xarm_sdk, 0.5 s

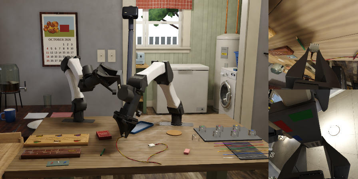R 246 -17 313, 38 81 45, -86 12 49, 45. L 481 45 74, 27 -34 -90, 48 86 -18, 22. Camera 1764 222 537, -98 -10 -19, -10 99 0
right.set_servo_cartesian([245.7, -17.2, 312.9, 47.5, 47.9, 120.8])
right.set_gripper_position(507)
left.set_servo_cartesian([481.3, 44.7, 73.6, -168.7, 23.4, 155.0])
left.set_gripper_position(255)

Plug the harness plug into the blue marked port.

right.set_servo_cartesian([247.9, -18.0, 312.5, 47.9, 47.6, 120.7])
right.set_gripper_position(394)
left.set_servo_cartesian([473.2, 7.5, 94.5, -150.8, 25.2, 173.7])
left.set_gripper_position(141)
